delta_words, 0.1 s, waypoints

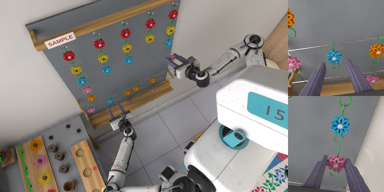R 154 833 694, -45 38 81, 87 0 49, 45. L -190 1055 499, -45 37 81, 87 0 49, 52. Base. Camera 1190, 0 88 47, 100 0 0

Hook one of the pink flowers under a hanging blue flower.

R left 1 up 4 away 1 tipleft 1 close 2 L left 2 down 3 tipaway 0 B500500500
